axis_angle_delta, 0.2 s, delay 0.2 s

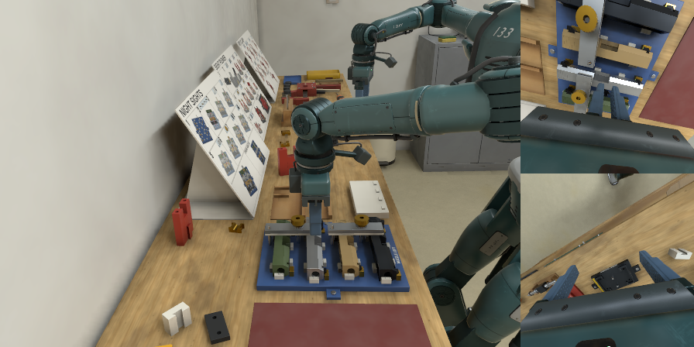R 390 -330 123, 0 0 -100, 15 99 0, 110. L 466 344 79, 1 -4 -100, -13 99 -4, 13. Base. Camera 387 1065 510, 22 -89 -41, -98 -21 -6

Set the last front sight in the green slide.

right position: 0.0 0.0 0.0
left position: 3.0 5.1 -0.6; rotation: -0.98 -0.13 0.12 4.4; gripper: 1.2
base: 0.0 0.0 0.0
